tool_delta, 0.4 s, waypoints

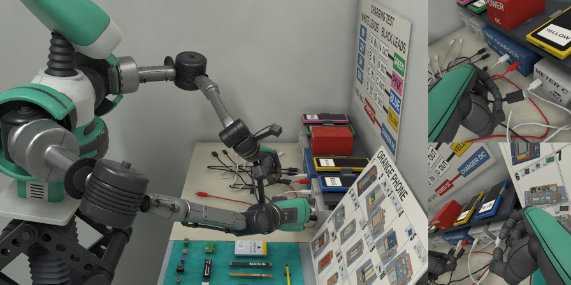R 172 599 1145, 3 29 96, 100 3 -4, 6, tips 17 31 106, 18 62 108, 6 43 74, -10 40 66, -21 39 60. L 163 645 1335, 36 92 -13, -36 1 -93, 0, tips 15 -44 106, 19 -55 108, 6 -45 63, -10 -43 56, -22 -41 51. Base. Camera 714, -1 36 93, 100 2 0

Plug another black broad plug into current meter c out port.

R500500500500500500501i500500500m500500501r500499500l500500500 L521528544515499462500t507481486i505518487r500500500l501500501 B500500500
